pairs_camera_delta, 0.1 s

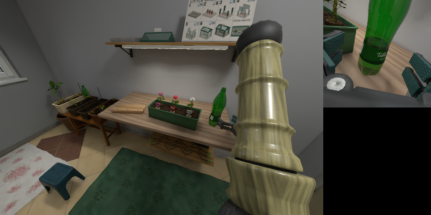R 441 83 747, -28 -43 86, 96 -15 24, 112. Base. Head -28 31. Camera 578, 0 -86 -52

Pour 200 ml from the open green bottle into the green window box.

position x=+0 y=+0 z=+0 | base forward=+0 left=+0 turn_left=+0.0 | head pan=+0.2 tilt=+0.0
